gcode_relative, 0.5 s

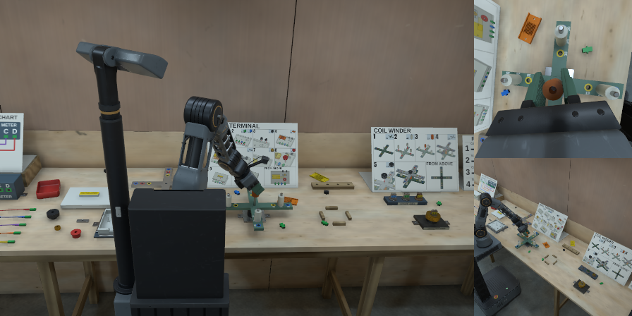R 405 -257 134, 18 -62 -77, -96 -27 0, 29. Base. Camera -999 -83 978, 89 -5 -45, -4 -100 4

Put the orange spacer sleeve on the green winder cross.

G91 G1 X0.1 Y-0.1 Z-43.2 A0.0 B0.0 C0.0 S17.8
